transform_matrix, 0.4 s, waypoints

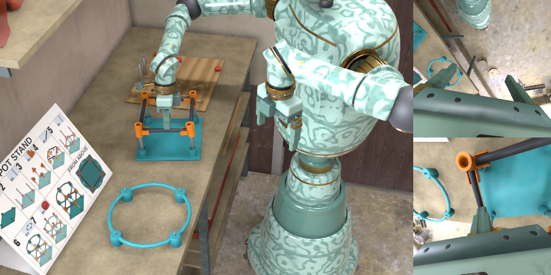R 476 -168 136, 11 18 -98, -39 -90 -20, 0. L 311 253 379, 1 0 -100, -23 97 0, 110. Base. Camera 807 1109 1228, -26 -71 -66, -93 37 -4
right matrix: 0.913 -0.394 0.106 0.476 -0.407 -0.896 0.176 -0.168 0.025 -0.204 -0.979 0.136; gripper: 0.000
left matrix: -0.973 -0.229 0.005 0.311 -0.229 0.973 0.000 0.253 -0.005 -0.002 -1.000 0.379; gripper: 0.110
base: 0.000 0.000 0.000

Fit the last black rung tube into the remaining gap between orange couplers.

right matrix: 0.915 -0.394 0.085 0.469 -0.403 -0.899 0.170 -0.165 0.009 -0.189 -0.982 0.120
left matrix: -0.973 -0.229 0.004 0.313 -0.229 0.973 0.000 0.253 -0.004 -0.001 -1.000 0.379
